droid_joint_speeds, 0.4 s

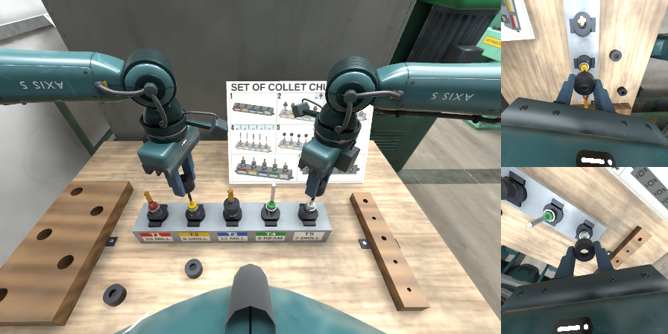R joints 105 41 -101 114 -80 85 -153, 400 -138 171, -1 0 -100, 70 -71 -1, 35. L joints 110 39 -104 114 -77 82 147, 398 133 182, 0 0 -100, -96 26 0, 34. Torso joints 430. Base. Head 0 44. Camera 112 0 501, 72 0 -69, 0 -100 0

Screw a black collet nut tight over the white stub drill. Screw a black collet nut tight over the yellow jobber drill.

[-0.06, 0.00, -0.03, 0.01, -0.07, -0.05, 0.01, 0.78, -0.05, 0.00, -0.03, 0.00, -0.05, -0.04, 0.00, 0.78, 0.000, 0.000, 0.000, 0.000, 0.00, 0.00]
